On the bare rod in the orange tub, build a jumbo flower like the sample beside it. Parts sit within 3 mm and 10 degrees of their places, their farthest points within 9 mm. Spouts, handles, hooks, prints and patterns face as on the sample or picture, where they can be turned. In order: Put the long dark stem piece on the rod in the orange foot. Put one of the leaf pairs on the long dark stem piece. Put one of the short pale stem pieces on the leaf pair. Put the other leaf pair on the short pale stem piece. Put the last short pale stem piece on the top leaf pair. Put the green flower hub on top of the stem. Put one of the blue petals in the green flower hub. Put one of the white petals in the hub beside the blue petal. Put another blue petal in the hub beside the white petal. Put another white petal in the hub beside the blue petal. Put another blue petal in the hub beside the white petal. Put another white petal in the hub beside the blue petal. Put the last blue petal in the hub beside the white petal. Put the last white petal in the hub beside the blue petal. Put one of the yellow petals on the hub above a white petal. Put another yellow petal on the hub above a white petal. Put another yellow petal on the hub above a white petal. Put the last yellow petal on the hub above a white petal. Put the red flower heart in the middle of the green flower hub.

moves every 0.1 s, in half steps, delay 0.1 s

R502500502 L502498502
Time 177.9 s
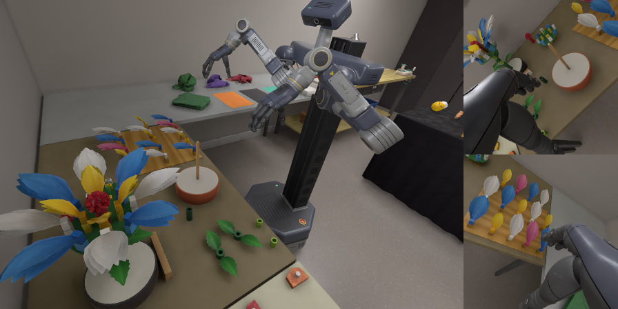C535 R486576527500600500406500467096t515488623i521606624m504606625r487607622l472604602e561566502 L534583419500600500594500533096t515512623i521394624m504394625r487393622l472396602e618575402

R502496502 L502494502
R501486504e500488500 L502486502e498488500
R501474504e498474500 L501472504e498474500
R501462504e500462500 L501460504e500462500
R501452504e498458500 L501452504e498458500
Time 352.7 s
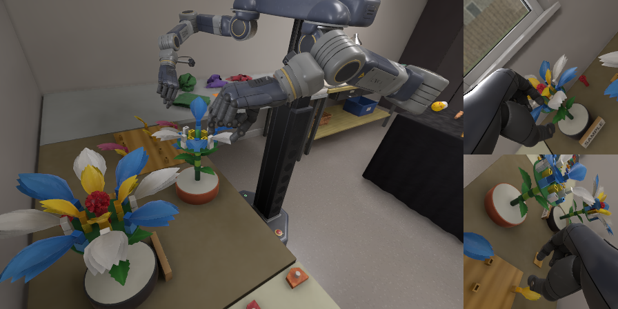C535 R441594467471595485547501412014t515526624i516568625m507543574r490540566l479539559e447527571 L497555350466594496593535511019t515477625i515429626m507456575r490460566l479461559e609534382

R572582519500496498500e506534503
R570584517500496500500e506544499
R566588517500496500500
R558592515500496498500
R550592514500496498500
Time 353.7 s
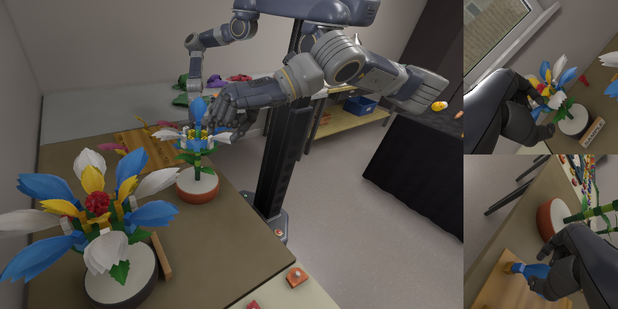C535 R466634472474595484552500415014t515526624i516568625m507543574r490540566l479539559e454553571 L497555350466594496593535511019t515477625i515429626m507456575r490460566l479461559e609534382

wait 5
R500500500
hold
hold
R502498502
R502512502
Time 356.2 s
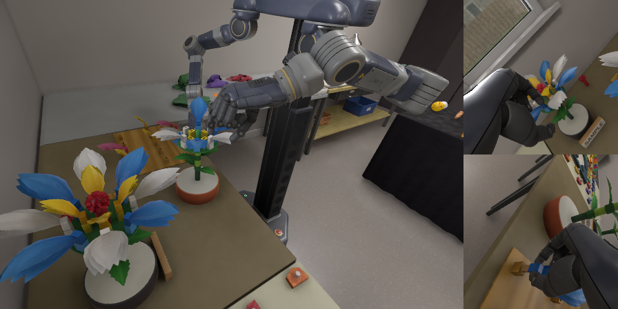C535 R466640472474595484553500415003t515532624i516558625m507544570r490540562l479539556e453555569 L497555350466594496593535511019t515477625i515429626m507456575r490460566l479461559e609534382

R459444475500508502500m500500497r500500497l500500498
R441442464500510502500
R428442458501512504500m500500497r500501498l500501498
R428446458499512504500m500500497r500501498l500501498
R437454464500510502500m500500497
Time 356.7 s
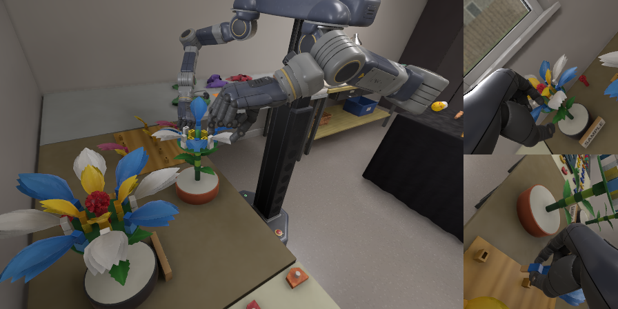C535 R453625464471595486546502411003t515533624i516558625m507544566r490540559l479540553e448547565 L497555350466594496593535511019t515477625i515429626m507456575r490460566l479461559e609534382

R446460469500508502500m500501498r499501499l500501499
R454466472500506502500
R455462467500508502500
R451448452499512504500r500501499l500501499
R457436441499514504500e475464439
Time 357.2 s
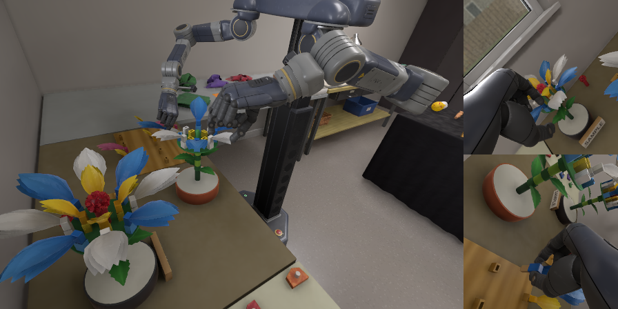C535 R438614455468594489539502408003t515533624i516558625m507545563r490541557l478541552e443542558 L497555350466594496593535511019t515477625i515429626m507456575r490460566l479461559e609534382

R476428431501514504500
R501426429501514504500
R529428432499516504500 L502498502
R544438440499514504500
R548452453501510504500e496466437
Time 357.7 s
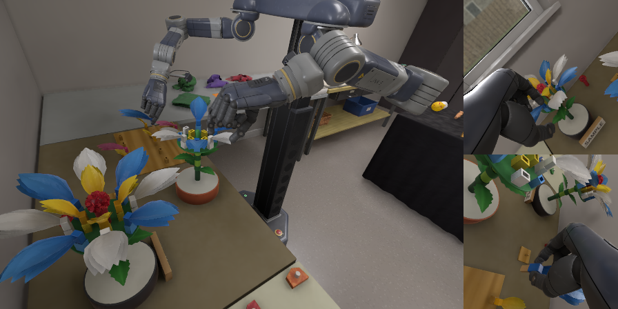C535 R434595436464593495525504403003t515533624i516557625m507545563r490542556l478542551e437531540 L497555350466594496593535511019t515477625i515429626m507456575r490460566l479461559e609534382

R546462463500508502500
R546466467500506502500
R552466464500508502500
R568460454502510502500e512478423
R575464449502512502500e518476414
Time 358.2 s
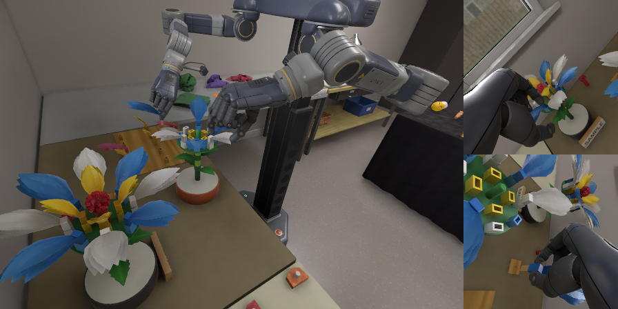C535 R449583423461592499516505401003t515533624i516557625m507545563r490542556l478542551e438523519 L497555350466594496593535511019t515477625i515429626m507456575r490460566l479461559e609534382

R571476450501512504500e524482415
R552494464500510502500e523494433
R529514482500508502500e517506456
R511520496500506502500e510508477
R502512502500502500500
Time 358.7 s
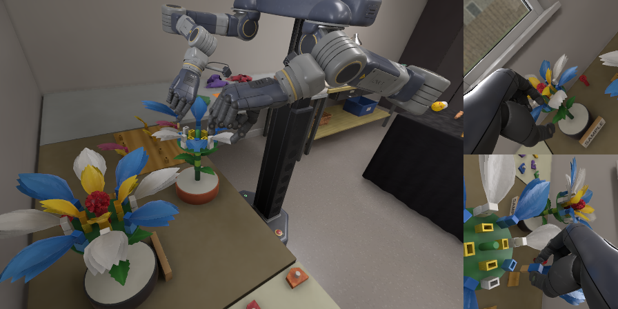C535 R462580412459591503507507400003t515533624i516557625m507545563r490542556l478542551e442521505 L497556349465594496593535511019t515477625i515429626m507456575r490460566l479461559e609534382

hold
R502498502
hold
hold
R502504502494498499500
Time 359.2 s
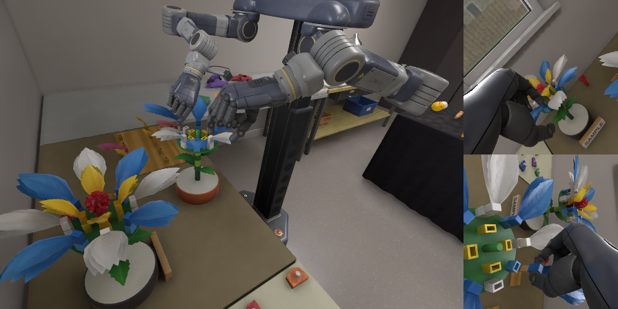C535 R462582412459591504506507400003t515533624i516557625m507545563r490542556l478542551e442522504 L497555350466594496593535511019t515477625i515429626m507456575r490460566l479461559e609535382

R504510503490498496500
R503514505
R499514506496500497500
R497514506497502495500
R495512507495504493500
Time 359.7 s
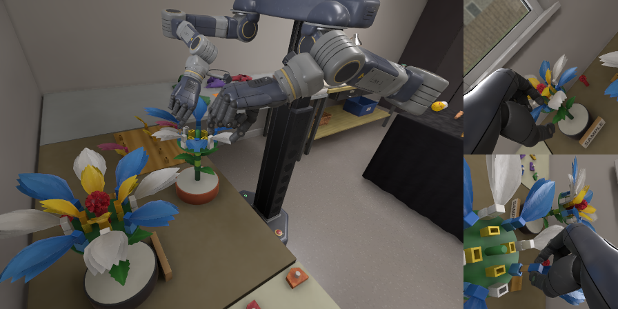C535 R463585412461592499507502400003t515533624i516557625m507545563r490542556l478542551e442525506 L497555350466594496593535511019t515477625i515429626m507456575r490460566l479461559e609535382

R494512509495506491500
R492512511496504489500
R495508507497502493500
hold
hold
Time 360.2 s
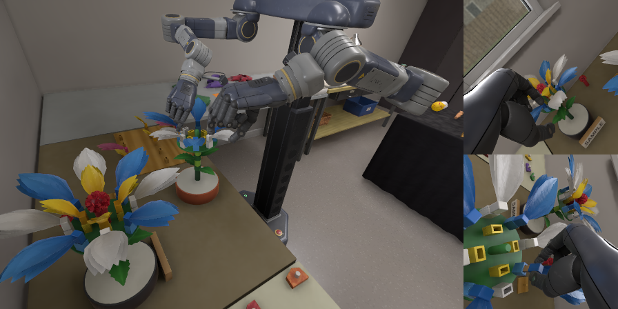C535 R461588413468595497503498400003t515533624i516557625m507545563r490542556l478542551e440529510 L497555350466594496593535511019t515477625i515429626m507456575r490460566l479461559e609535382

hold
R501508504t502509498i501492497r500501500
R503516507500502500500t503512496i502488495
R503520507t503513496
R501518504t503513496i502487496
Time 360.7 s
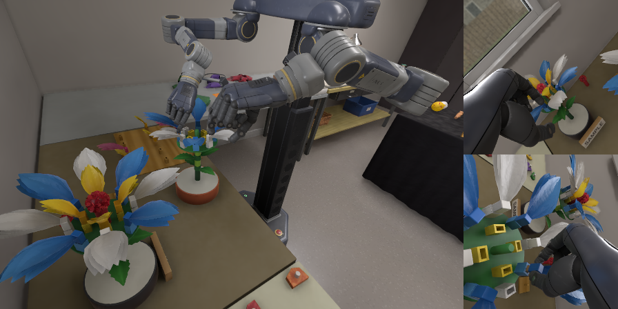C535 R462589413468595497503498400003t516533624i516557625m507545563r490543556l478542551e440530510 L497555350466594496593535511019t515477625i515429626m507456575r490460566l479461559e609535382

R501514504
hold
R503502505500498500500i502486495
R502498502500496500500t503509497i502490496
R502498500t501503499i501496499e500492498
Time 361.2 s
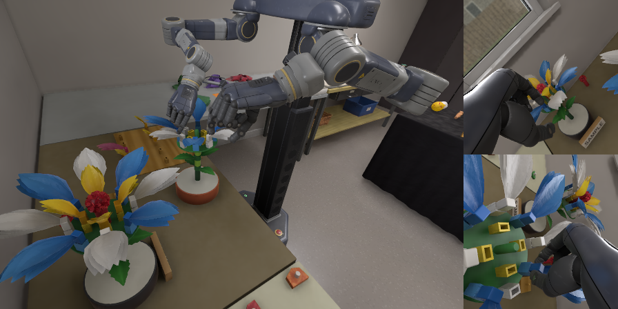C535 R462591413468595497503498400002t515534623i516557626m507545563r490543556l478542551e440531510 L497555350466594496593535511019t515477625i515429626m507456575r490460566l479461559e609535382

Rt500499500i500501500
Rt499498500i499503500
Rt500497500i499504500
Rt500497500
Rt500498500i500502500
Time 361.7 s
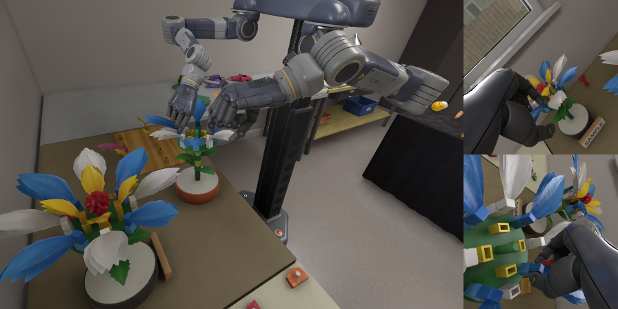C535 R462591413468595497504498400006t515531624i516560625m507545563r490543556l478542551e440530510 L497555350466594496593535511019t515477625i515429626m507456575r490460566l479461559e609534382

Rt500500501i500503500m500498503r500500503l500498504
R501494504t500500501m500498505r500499504l500499503
R509478506m500499508r500498507l501498506
R514462502t500499500l500500503
R512464490m499500504r500500503l500500503
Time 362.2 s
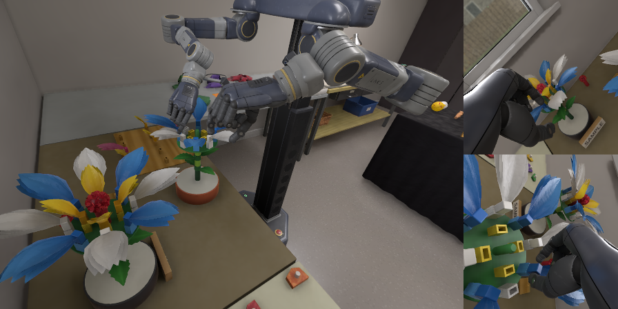C535 R463588413468595497504498400009t515530625i515564626m507543570r490541562l478540556e440530510 L497555350466594496593535511019t515477625i515429626m507456575r490460566l479461559e609534382

R503476480m499500502r500500502l500500502
R500488486m500500502r500500502
hold
Rm500501502r500499501l501500501
Rr500499501
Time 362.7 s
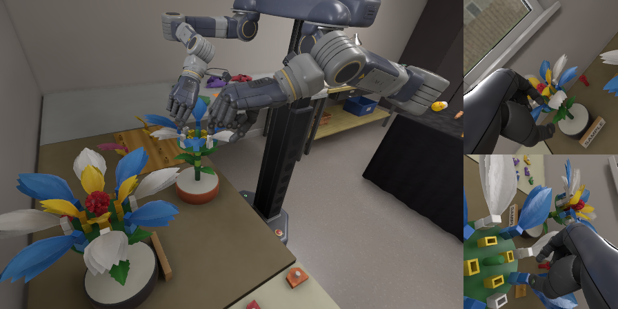C535 R464584410468595497504498400010t515529624i515564626m507543573r490541565l478540558e441527507 L497556350466594496593535511019t515477625i515429626m507456575r490460566l479461559e609534382

Rl500499501
Rl500499501
R502494502
R500488502
R502478502500498500500t500497500i499503500e500486498
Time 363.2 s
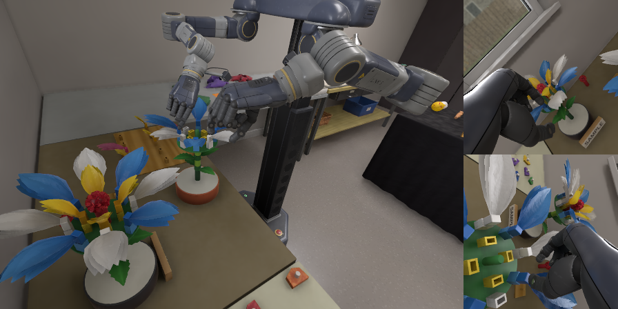C535 R464583410468595497504498400010t515529624i515564626m506544574r490540566l479539560e441527507 L497555350466594496593535511019t515477625i515429626m507456575r490460566l479461559e609534382

R501464504e498476500
R500460512e496476510
R498464526500498500500i500501500e493482521
R493474547500496498500e488488541
R485482570500496500500e481488568
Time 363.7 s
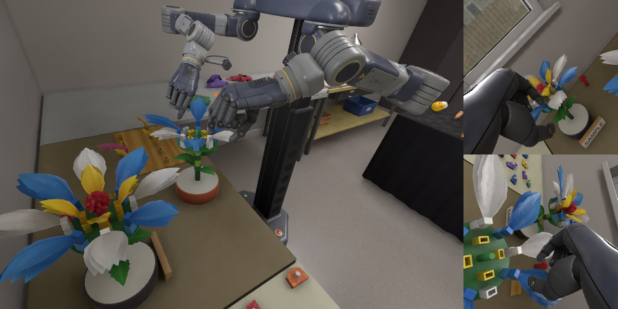C535 R464574413468595496506498400014t515526624i515567626m506544575r490540566l479539560e440522509 L497555350466594496593535511019t515477625i515429626m507456575r490460566l479461559e609534382

R484490578500496500500e482496576
R487496567e488500565
R488502563500498500500e492498564
R486508575
R484514589500496500500
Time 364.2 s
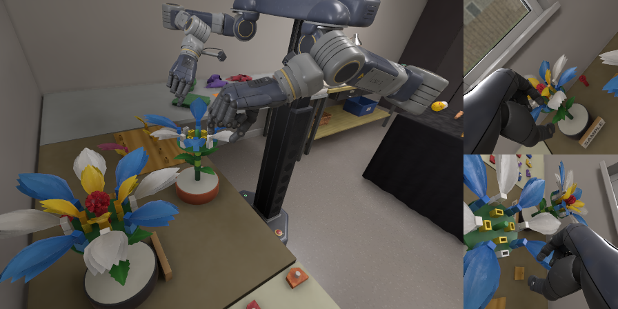C535 R459573432468595495509498400014t515526624i515567626m506544575r490540566l479539560e437520528 L497555350466594496593535511019t515477625i515429626m507456575r490460566l479461559e609534382

R480522598500496498500e507514610
R480528602500496498500e521510611
R480534600502496500500e527510612
R480538598502494500500e537510609
R481538594e550508609
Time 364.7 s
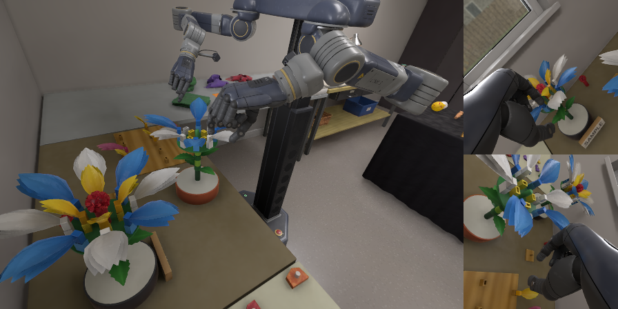C535 R454581458469595494513498401014t515526624i515567626m506544575r490540566l479539560e441524558 L497555350466594496593535511019t515477625i515429626m507456575r490460566l479461559e609535382

R481542594500496500500e559502602
R481546594500496500500
R481550594500494500500
R482554590502492500500
R483562582502488500500
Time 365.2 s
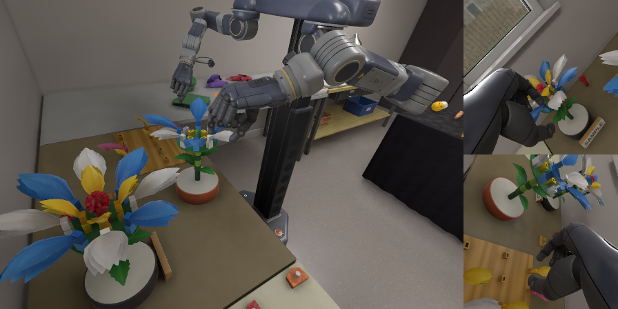C535 R449594484469595492518498402014t515526624i515567626m506544575r490540566l479539560e458524586 L497555350466594496593535511019t515477625i515429626m507456575r490460566l479461559e609534382

R484570574502484498500
R483580566502482500500
R487588557502476500500
R493594545502472500500
R497596532502468500500
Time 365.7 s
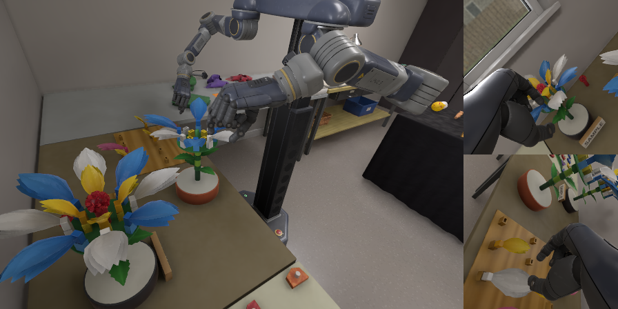C535 R445615502472595488534499406014t515526624i515567626m506544575r490540566l479539560e470529596 L497555350466594496593535511019t515477625i515429626m507456575r490460566l479461559e608534382

R499588518502470500500e508578485
R501572506502476502500e497556479
R502546502502484502500e495536483
R502518502500492500500e495514491
hold
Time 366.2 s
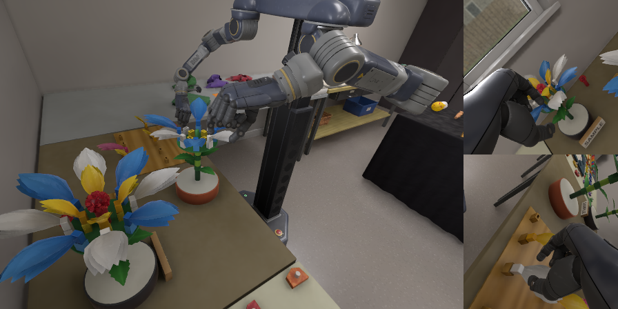C535 R445635505474595483554500416014t515526624i515567626m506544575r490540566l479539560e474549593 L497556350466594496593535511019t515477625i515429626m507456575r490460566l479461559e608534382

hold
hold
R500522500
R500546502t500505500i500495500
R502552502i500494500
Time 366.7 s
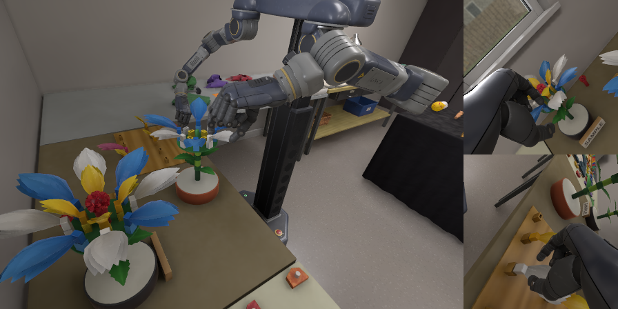C535 R445638505474595483554500416014t515526624i515567626m506544575r490540566l479539560e474550593 L497555350466594496593535511019t515477625i515429626m507456575r490460566l479461559e608534382

R502544502t500505500i500494500
R502526502t501504500i501494500
Rt500504500i501494500
R502500502t501500500i500498500
Rt501504499i501494498m500500499l500500499
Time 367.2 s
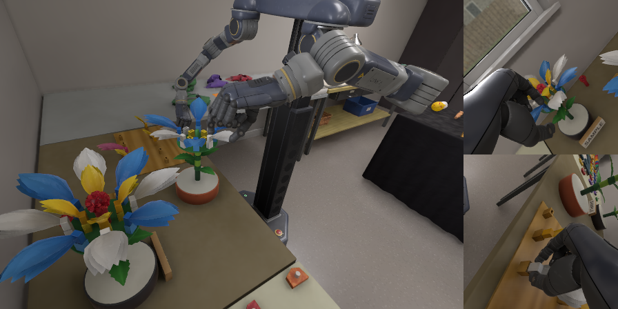C535 R445646505474595483554500416005t515532625i516560627m506544574r490540566l479539560e476557590 L497555350466594496593535511019t515477625i515429626m507456575r490460566l479461559e608534382

Rt501509497i502490496m500500497r500500497l501500497
Rt501512496i502488495
R502496502i501489496m500500497r500500497l501501497
R502480502t500509497i501490497m500500497r500500497l501500497e491482505
R502460502500502500500i501491497m500500497r500500497l501500498
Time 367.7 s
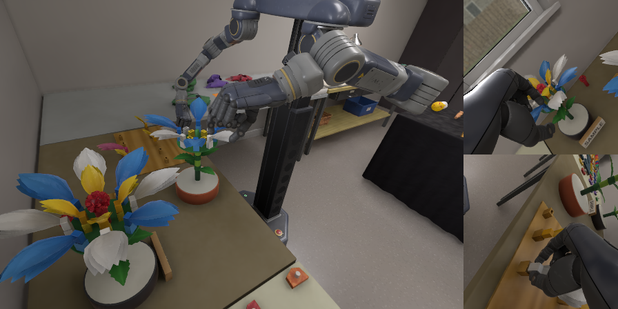C535 R445645505474595483554500416003t515533624i516558625m506544571r490540563l479539556e476557590 L497555350466594496593535511019t515477625i515429626m507456575r490460566l479461559e608534382

R500444500500506502500t500508498m500500497r500500497l500500498
R499434496500512502500m500500497r500500497l500500498
R497422479502522500500t501507498i501492497m500500497l500500498e470432507
R492414462502530500500t501508498m500500497r500501498l500501498e447412492
R490424448500530502500i501493498m500500497e434412471
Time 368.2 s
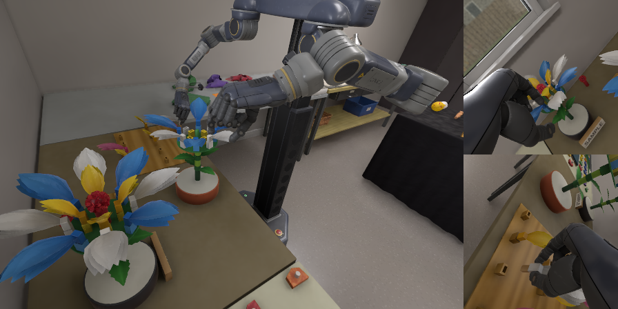C535 R443625501471595489540501408003t515533624i516557625m506544566r491540558l479540553e469539593 L497555350466594496593535511019t515477625i515429626m507456575r490460566l479461559e608534382

R489438442500528502500m500500497r499501499e441440462
R490446436498526500500e457482463
R487450431498526500500t501507498r499501499l500501499e469518467
R486458435500524500500
R488468447500520500500
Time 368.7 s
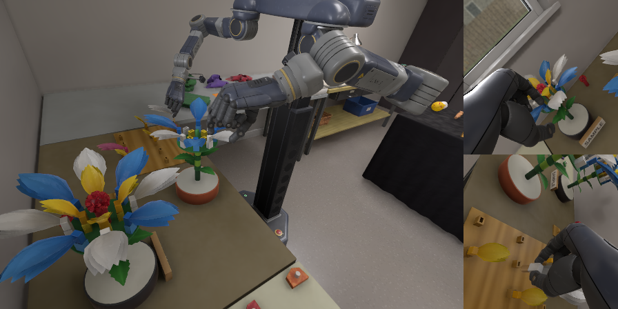C535 R440611485468595495519502402003t515533624i516558625m507545563r490541557l478541552e458533585 L497555350466594496593535511019t515477625i515429626m507456575r490460566l479461559e608534382

R490468446500520500500m500501499r500502499
R493460430500526502500
R499452415500530502500
R510448410500532502500
R520446410502532500500e452514381
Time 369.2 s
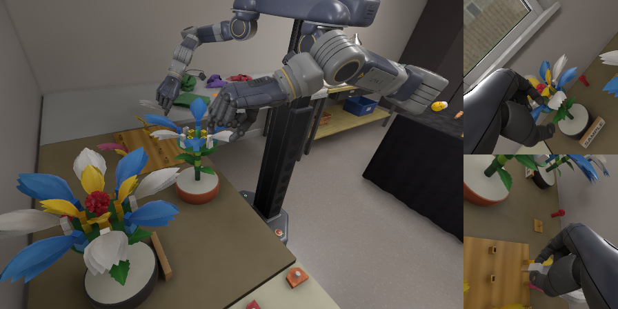C535 R438600465468595503496502400003t515533624i516558625m507546562r490543556l478541551e449544570 L497555350466594496593535511019t515477625i515429626m507456575r490460566l479461559e609534382

R530446414502532500500e456496370
R539448421500532502500e468490369
R545454430500530502500e481488376
R545460444500524502500e493484390
R539468458502518500500
